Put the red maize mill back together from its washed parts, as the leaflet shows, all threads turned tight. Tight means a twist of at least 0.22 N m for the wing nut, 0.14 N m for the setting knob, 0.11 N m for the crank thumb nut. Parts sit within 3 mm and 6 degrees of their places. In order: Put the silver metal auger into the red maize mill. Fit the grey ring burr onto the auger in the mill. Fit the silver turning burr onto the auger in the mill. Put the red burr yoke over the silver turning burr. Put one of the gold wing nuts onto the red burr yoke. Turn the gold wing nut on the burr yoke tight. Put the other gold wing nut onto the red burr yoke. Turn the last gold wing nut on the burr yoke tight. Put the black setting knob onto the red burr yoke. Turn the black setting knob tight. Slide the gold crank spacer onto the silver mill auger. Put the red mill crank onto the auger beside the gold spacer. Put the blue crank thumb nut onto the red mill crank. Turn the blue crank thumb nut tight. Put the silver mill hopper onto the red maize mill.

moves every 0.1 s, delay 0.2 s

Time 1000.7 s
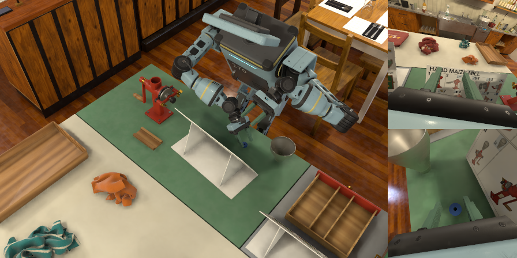C550 R569870535542574447422500438051e486805606 L557787500428541444439500579050e664799515

hold
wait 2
R499501499
hold
R500500500
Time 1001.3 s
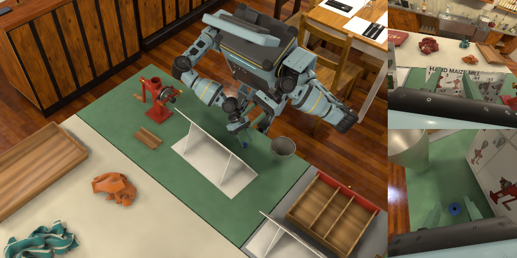C550 R569869535541574447421500438051e486805606 L557787500428541444439500579050e664799515

hold
hold
R498502503
R497506505
R497512503
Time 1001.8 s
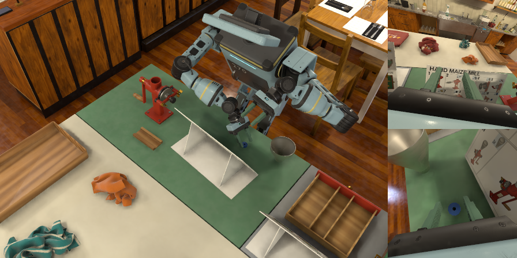C550 R569870535541574447421500438051e486805606 L557787500428541444439500579050e664799515

R499515501
R500511500
hold
hold
